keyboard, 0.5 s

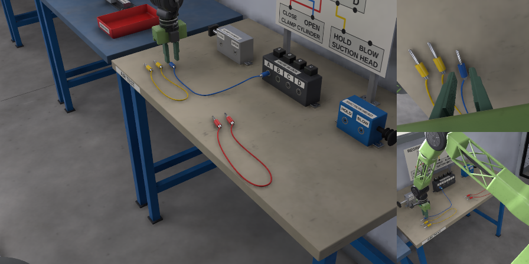R -135 830 1605, 0 100 0, 88 0 47, 26. Base. Camera 853, -3 58 81, 100 5 0

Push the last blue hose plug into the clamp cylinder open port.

> f22
